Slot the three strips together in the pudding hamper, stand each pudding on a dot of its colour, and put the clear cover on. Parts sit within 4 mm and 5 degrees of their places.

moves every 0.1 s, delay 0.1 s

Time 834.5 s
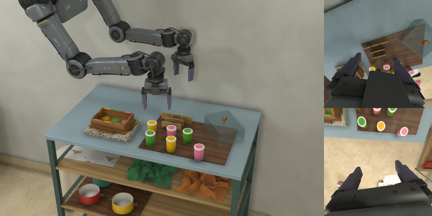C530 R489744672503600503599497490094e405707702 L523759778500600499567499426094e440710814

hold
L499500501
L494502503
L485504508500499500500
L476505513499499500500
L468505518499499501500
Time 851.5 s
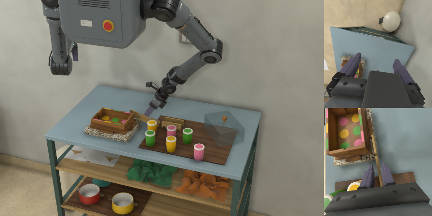C530 R475807765449584516533502594024e550695715 L370759820501600500530500596094e377720731

R492511503
R494510502
R497507501
R498503500500500500476
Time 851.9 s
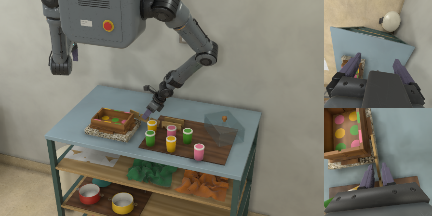C530 R471812766449584517533501594024e545699716 L370759820501600500530499596094e377720731

R499502500
R499502501
hold
hold
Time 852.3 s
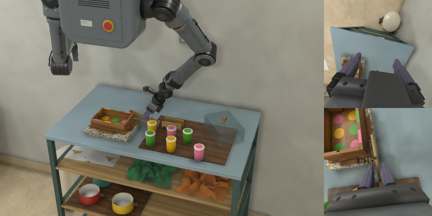C530 R471813766449584517533501594022e544700716 L370759820501600500530499596094e377720731

hold
hold
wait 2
R500489500
R499478500
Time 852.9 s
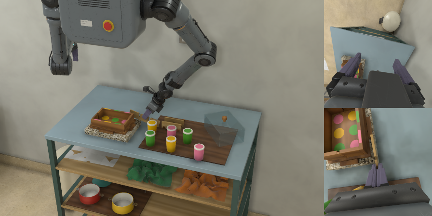C530 R471813766449584517533501594005e543700716 L370759820501600500530499596094e377720731

R496473499500500499500
R489471497499500497500
R476471495498500496500
R465474493498500495500
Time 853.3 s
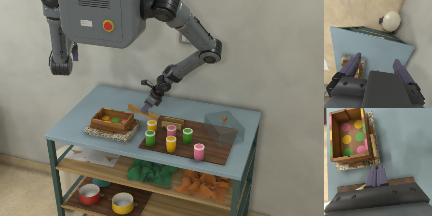C530 R469801765451585517533500594005e549695716 L370759820501600500530499595094e377720731

R458479492498500494500
R456484491498500494500
R454488490498500494500
R454493490498500494500
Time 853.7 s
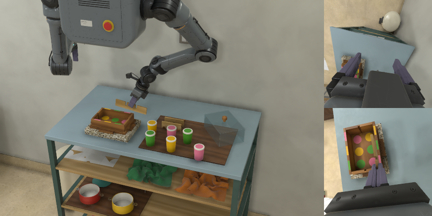C530 R451792762458590515533500594005e543697721 L370759820501600500530499596094e377720731

R458498491498500495500
R464504492498500496500
R475512494499500496500
R485517497499500497500
